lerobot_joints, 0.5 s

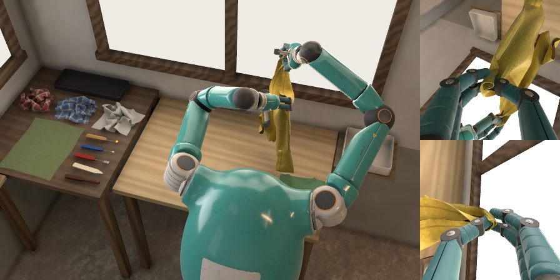R joints 127 51 -60 89 85 -74 55, 590 17 1249, 61 43 -67, 71 10 70, 0, tips 0 -4 142, 12 7 145, -12 5 145. L joints 103 32 -24 131 64 -114 11, 407 -27 1192, 64 -48 -61, 15 85 -51, 0, tips 0 4 141, 12 -7 144, -12 -8 145. Torso joints 431. Base. Camera -830 -171 2407, 63 21 -75, 30 -95 -2
{"right_j1.pos": 126.6, "right_j2.pos": 51.3, "right_j3.pos": -60.4, "right_j4.pos": 88.6, "right_j5.pos": 84.9, "right_j6.pos": -74.3, "right_j7.pos": 55.5, "right_grip.pos": 0, "right_thumb_x.pos": 0.0, "right_thumb_y.pos": -3.9, "right_thumb_z.pos": 141.7, "right_index_x.pos": 11.5, "right_index_y.pos": 7.1, "right_index_z.pos": 144.8, "right_middle_x.pos": -11.5, "right_middle_y.pos": 4.9, "right_middle_z.pos": 144.6, "left_j1.pos": 103.0, "left_j2.pos": 31.8, "left_j3.pos": -24.1, "left_j4.pos": 131.0, "left_j5.pos": 63.7, "left_j6.pos": -114.2, "left_j7.pos": 10.8, "left_grip.pos": 0, "left_thumb_x.pos": 0.0, "left_thumb_y.pos": 3.5, "left_thumb_z.pos": 141.5, "left_index_x.pos": 11.5, "left_index_y.pos": -7.4, "left_index_z.pos": 144.4, "left_middle_x.pos": -11.5, "left_middle_y.pos": -7.7, "left_middle_z.pos": 144.8, "t1.pos": 431.1, "forward.pos": 0.0, "left.pos": 0.0, "turn_left.pos": 0.0}

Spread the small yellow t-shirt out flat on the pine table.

{"right_j1.pos": 124.2, "right_j2.pos": 52.0, "right_j3.pos": -58.4, "right_j4.pos": 88.5, "right_j5.pos": 87.6, "right_j6.pos": -73.1, "right_j7.pos": 72.7, "right_grip.pos": 0, "right_thumb_x.pos": 0.0, "right_thumb_y.pos": 10.1, "right_thumb_z.pos": 133.7, "right_index_x.pos": 11.5, "right_index_y.pos": -6.8, "right_index_z.pos": 138.5, "right_middle_x.pos": -11.5, "right_middle_y.pos": -7.4, "right_middle_z.pos": 138.4, "left_j1.pos": 107.7, "left_j2.pos": 41.8, "left_j3.pos": -19.9, "left_j4.pos": 130.0, "left_j5.pos": 83.4, "left_j6.pos": -108.2, "left_j7.pos": 15.1, "left_grip.pos": 0, "left_thumb_x.pos": 0.0, "left_thumb_y.pos": -9.8, "left_thumb_z.pos": 133.8, "left_index_x.pos": 11.5, "left_index_y.pos": 4.5, "left_index_z.pos": 138.9, "left_middle_x.pos": -11.5, "left_middle_y.pos": 5.9, "left_middle_z.pos": 138.5, "t1.pos": 430.4, "forward.pos": 0.0, "left.pos": 0.0, "turn_left.pos": 0.0}
